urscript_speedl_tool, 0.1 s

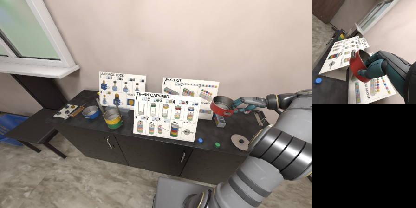R 391 367 365, -30 93 20, -76 -36 54, 0, tips 14 34 105, 17 47 105, 4 44 104. Base. Head 10 42. Camera 654, 0 66 75, 100 0 0

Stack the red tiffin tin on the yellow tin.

speedl(in_tool([-0.006, -0.008, -0.001, 0.00, 0.00, 0.00]), a=5)
rq_move(255)
set_thumb([0.000, 0.000, 0.000])
set_index([0.000, 0.000, 0.000])
set_middle([0.000, 0.000, 0.000])
set_base([-0.008, 0.044, 0.00])
set_head([0.00, 0.00])
